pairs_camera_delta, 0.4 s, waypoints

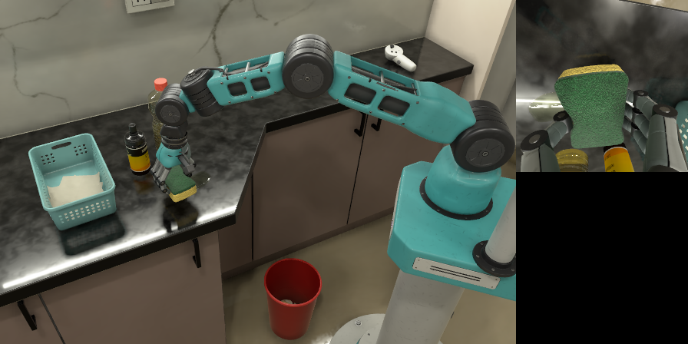R -210 24 1164, -12 75 64, -80 31 -51, 47, tips 0 -36 122, 19 26 123, 0 26 123, -19 26 123. Camera 1652, 1 -76 -65

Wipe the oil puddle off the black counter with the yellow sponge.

position x=+40 y=-23 z=+53 rotation rx=+0.0 ry=+0.2 rz=-0.2 grip=-15 thumb thumb_x=+0 thumb_y=+5 thumb_z=-1 index index_x=+0 index_y=-4 index_z=-1 middle middle_x=+0 middle_y=-4 middle_z=-1 ring ring_x=+0 ring_y=-3 ring_z=+0
